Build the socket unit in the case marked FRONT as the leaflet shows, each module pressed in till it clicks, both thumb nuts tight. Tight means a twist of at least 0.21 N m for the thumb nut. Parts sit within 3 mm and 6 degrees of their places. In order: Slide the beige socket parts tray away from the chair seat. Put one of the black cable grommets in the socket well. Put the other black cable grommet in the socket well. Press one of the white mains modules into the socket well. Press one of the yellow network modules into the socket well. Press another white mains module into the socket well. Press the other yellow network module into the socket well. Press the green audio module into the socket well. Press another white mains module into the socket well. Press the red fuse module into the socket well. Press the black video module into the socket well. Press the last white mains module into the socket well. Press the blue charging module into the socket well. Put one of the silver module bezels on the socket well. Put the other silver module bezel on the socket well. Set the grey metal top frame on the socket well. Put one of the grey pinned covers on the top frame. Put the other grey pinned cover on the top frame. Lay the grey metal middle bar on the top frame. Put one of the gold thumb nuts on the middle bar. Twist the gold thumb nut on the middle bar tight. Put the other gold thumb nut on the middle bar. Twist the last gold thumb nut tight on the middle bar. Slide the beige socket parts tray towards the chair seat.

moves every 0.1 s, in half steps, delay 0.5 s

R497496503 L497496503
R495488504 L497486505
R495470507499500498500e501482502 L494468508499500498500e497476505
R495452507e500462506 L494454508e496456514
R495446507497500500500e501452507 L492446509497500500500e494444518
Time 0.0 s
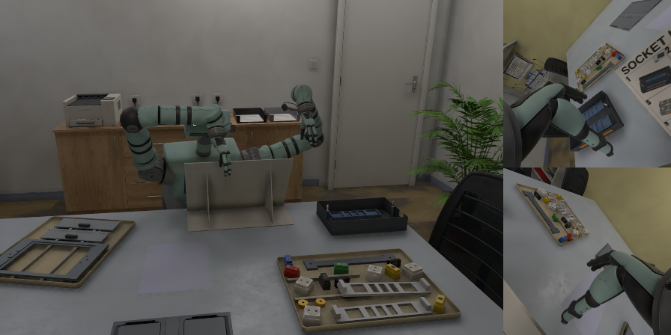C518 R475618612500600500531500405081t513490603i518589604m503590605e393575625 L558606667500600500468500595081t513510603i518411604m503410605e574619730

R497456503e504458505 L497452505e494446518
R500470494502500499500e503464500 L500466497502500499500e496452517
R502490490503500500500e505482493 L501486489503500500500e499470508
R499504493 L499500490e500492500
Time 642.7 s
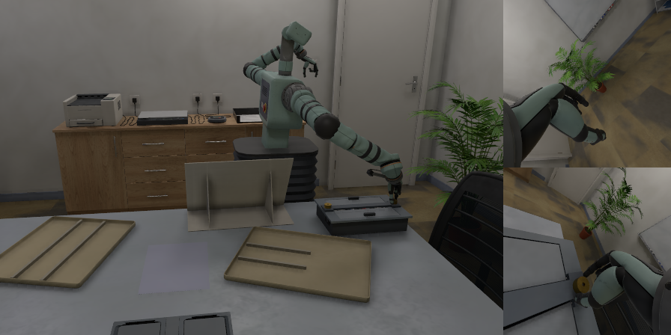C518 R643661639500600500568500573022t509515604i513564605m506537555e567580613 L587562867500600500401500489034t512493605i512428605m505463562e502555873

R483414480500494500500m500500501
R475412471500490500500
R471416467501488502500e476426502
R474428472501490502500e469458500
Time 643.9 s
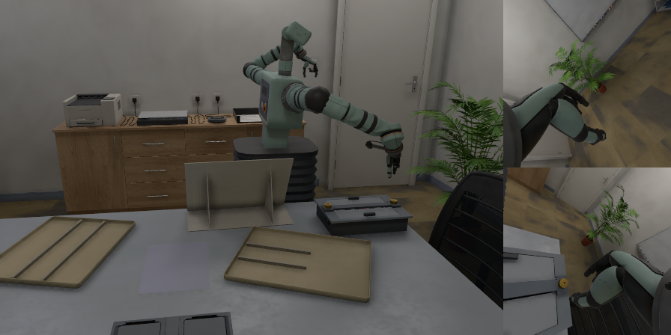C518 R635630630500600500561500579023t512515604i512564605m505536562e557556612 L587562867500600500401500489034t512493605i512428605m505463562e501555873

B500500462
B500500449
B500500440
B500500433
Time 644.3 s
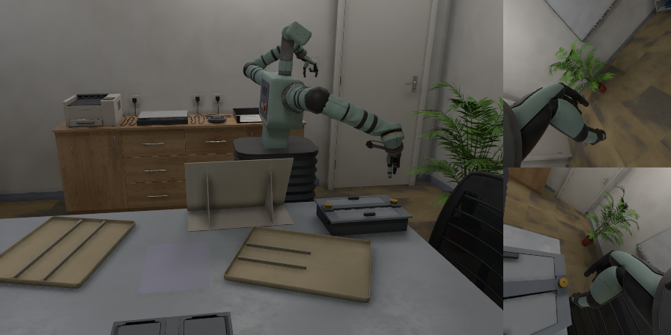C518 R635630630500600500561500580023t512515604i512564605m505536562e557556612 L587562867500600500401500489034t512493605i512428605m505463562e502555873

B500500431
B500500433
B500500438
B500500448
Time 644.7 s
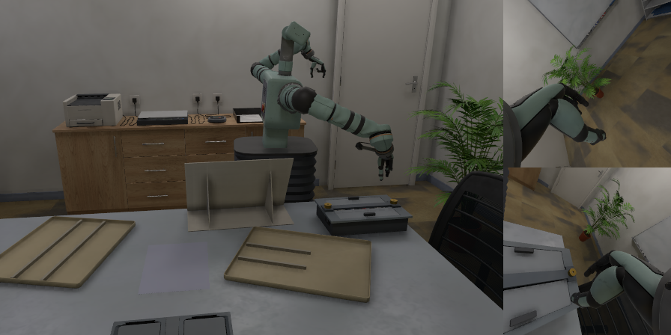C518 R622629620500600500569500573023t512515604i512564605m505536562e543556610 L600562861500600500400500500034t512493605i512428605m505463562e515555876

B500500460
B500500475
B500500490
hold
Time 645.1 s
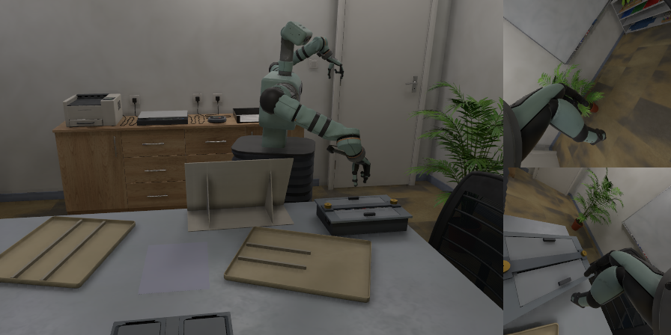C518 R595630605500600500582500557023t512515604i512564605m505536562e515556612 L622562845500600500402500520034t512493605i512428605m505463562e542555877

hold
B500500500
R499500498497500500500
R498504494493500501500
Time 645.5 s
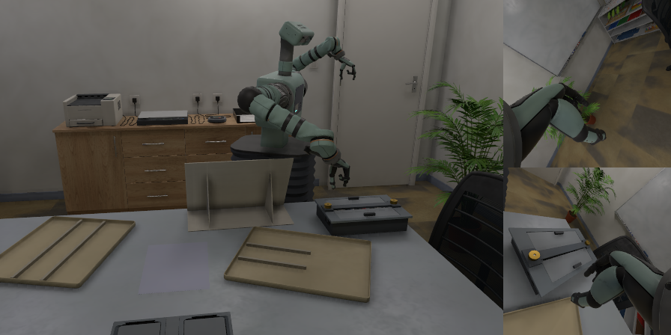C518 R577630599500600500589500546023t512515604i512564605m505536562e498556615 L634562834500600500405500532034t512493605i512428605m505463562e559555875

R497510487488498502500
R496516480484496503500e502506499
R495520475477496504500
R494522468470494502500
R496524461464490501500e506502498
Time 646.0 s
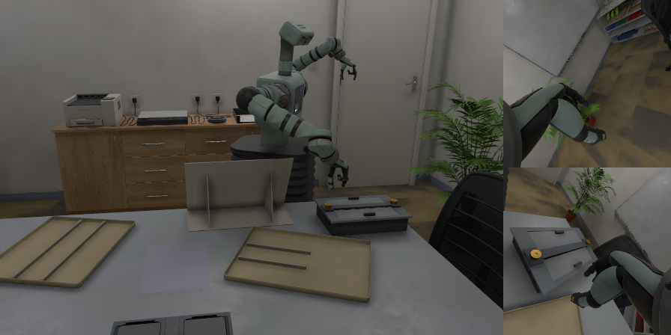C518 R576630598500600499589500546023t512515604i512564605m505536562e498556615 L635562833500600500405500532034t512493605i512428605m505463562e559555875

R498524457460488503500e507506496
R501520455456484501500
R504516452451478498500
R508510454448472497500
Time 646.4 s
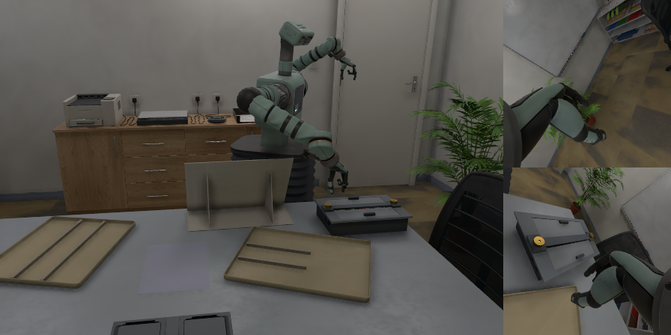C518 R575634594498599487588508548023t512515604i512564605m505536562e499557615 L635562834500600500405500532034t512493605i512428605m505463562e559555875

R516504460448468494500e509496498
R525498468445460491500e513494497
R531490478446454489500e513494497
R538484492448448489500e509496498
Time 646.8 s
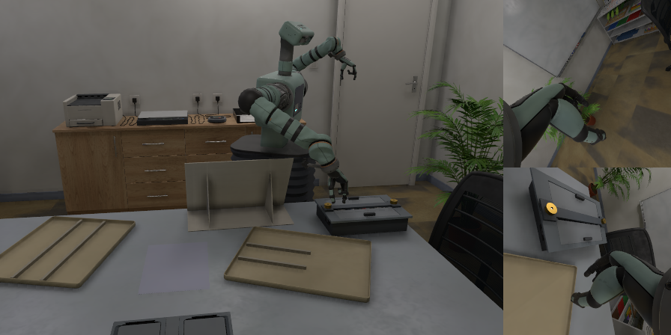C518 R575639584500591459583524551023t512515604i512564605m505536562e500558614 L635562834500600500405500532034t512493605i512428605m505463562e559555875

R542478503453444488500e509494498
R541474515458440488500
R536474530464436489500e512490498
R525480542471434493500e506488500
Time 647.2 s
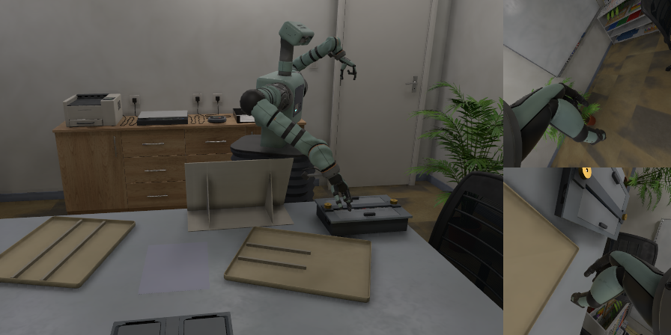C518 R579640574517568429570542557023t512515604i512564605m505536562e502558614 L635562834500600500405500532034t512493605i512428605m505463562e559555875

R511492553476432502500
R492504562479430510500
R472514563485430516500
R451524560488430526500
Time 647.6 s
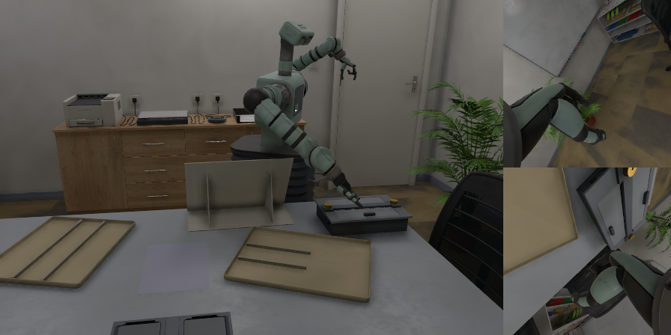C518 R589635574554538425549559564023t512515604i512564605m505536562e504556613 L635562834500600500405500532034t512493605i512428605m505463562e559555875

R431530551490434535500
R410534540491440542500
R397534525491444547500
R387530510490450550500
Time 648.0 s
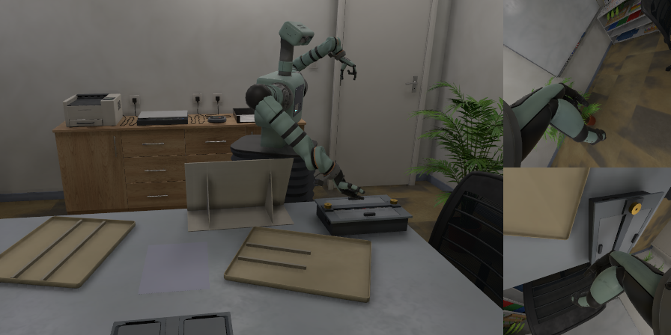C518 R593633586585526455514572568023t512515604i512564605m505536562e506553613 L635562834500600500405500532034t512493605i512428605m505463562e559555875

R383522495489458554500
R382514482487464556500
R384506472483470554500
R389496466482474552500
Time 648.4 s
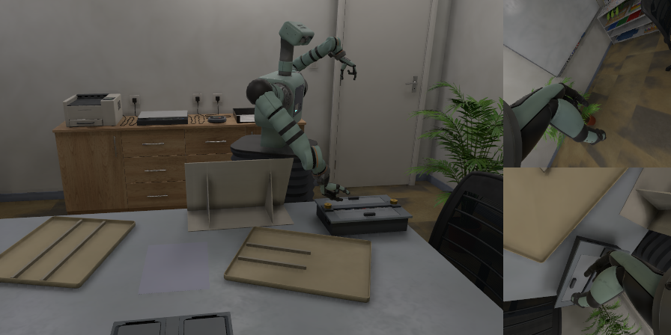C518 R579641599589546497464574557023t512515604i512564605m505536562e507549614 L635562834500600500405500532034t512493605i512428605m505463562e559555875

R399488462482478550500e494490505
R409482462482482544500e493494504
R423480463481486540500e493496504
R433478465482490534500e494496502
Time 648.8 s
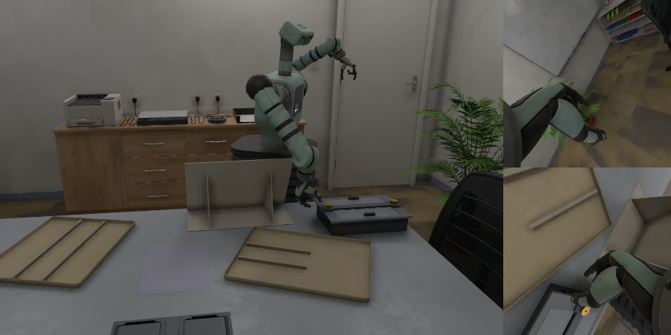C518 R553647599562577517423554533023t512515604i512564605m505536562e507545615 L635562834500600500405500532034t512493605i512428605m505463562e559555875

R446478470485492529500
R458480475488492523500
R470484481489494518500
R480486486492496512500
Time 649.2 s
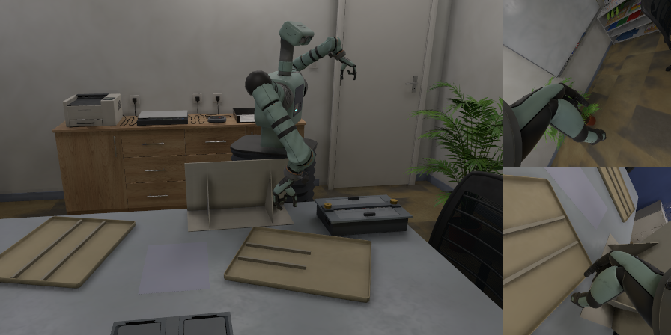C518 R529646591528595513404526513023t512515604i512564605m505536562e506542616 L635562834500600500405500532034t512493605i512428605m505463562e559555875

R489492493
R497496500498500501500
hold
hold
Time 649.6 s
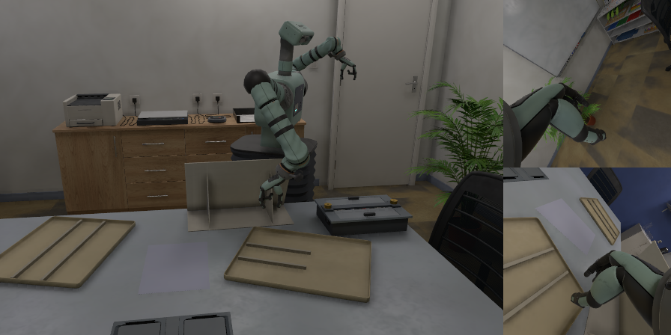C518 R515642584505600504400505505023t512515604i512564605m505536562e505541617 L635562834500600500405500532034t512493605i512428605m505463562e559554875

R500498500
R500506500e503508500 L500506500e504510499
R500522500e510520499 L503524500e506528498
R501536502e517530499 L503538500e506544498
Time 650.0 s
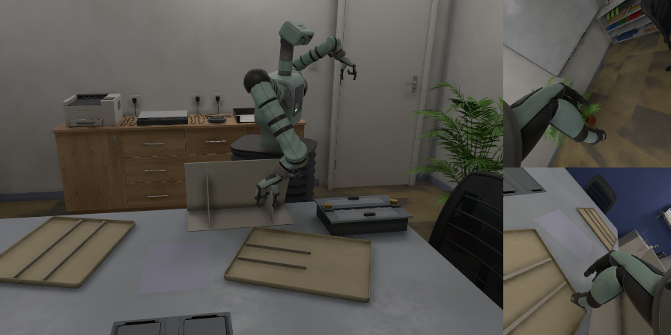C518 R512641582500600500400500503023t512515604i512564605m505536562e505541617 L635562834500600500405500532034t512493605i512428605m505463562e559554875

R501538502e520530499 L503540500e505546496
R500532500e523524502 L501532502e502540496
R500518500e520512502 L497516503e499524496
Re511502501
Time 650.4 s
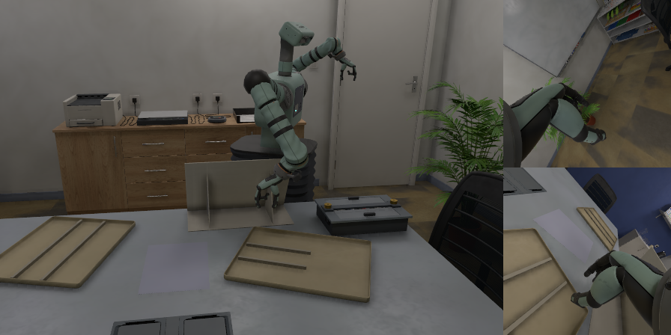C518 R512642582500600500400500503023t512515604i512564605m505536562e505542617 L635563833500600500405500532034t512493605i512428605m505463562e559555875

R498494501 L496496501
hold
hold
hold
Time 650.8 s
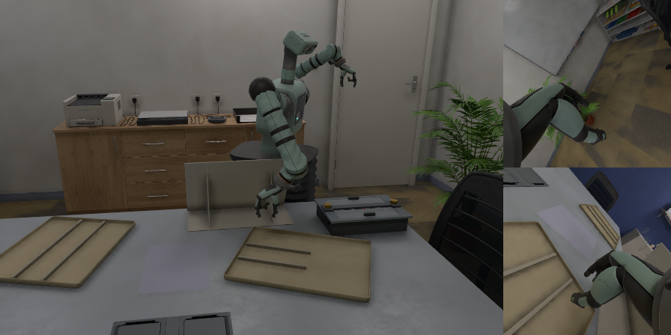C518 R512651582500600500400500503023t512515604i512564605m505536562e509548617 L635572833500600500405500532034t512493605i512428605m505463562e560565874

R482510518t500506500i500494500
R463522540t500511500i500489500
R447530558t501508499i501492499m500501499
R438536566t500501500i500499500m500501500
